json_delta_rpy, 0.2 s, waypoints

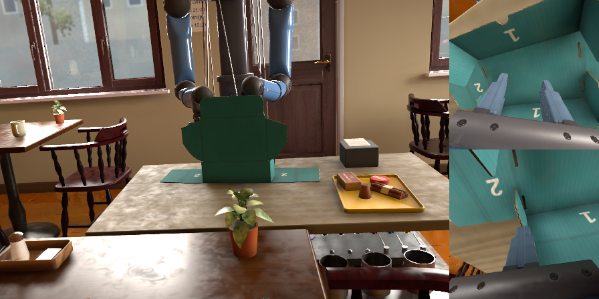R 474 -111 90, 37 -4 -93, 13 99 1, 0. L 416 38 104, -6 -19 -98, 57 80 -19, 52. Base. Camera 1863 86 484, -96 -8 -26, -6 100 -7

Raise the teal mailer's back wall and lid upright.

{"right": {"position": {"x": 2.8, "y": -0.7, "z": -7.5}, "rotation": {"roll": -0.1, "pitch": -0.2, "yaw": 0.0}, "grip": 0.01}, "left": {"position": {"x": -5.5, "y": 28.7, "z": 12.3}, "rotation": {"roll": 8.2, "pitch": -3.2, "yaw": -14.5}}, "base": {"forward": 0.1, "left": 0.0, "turn_left": 0.0}}
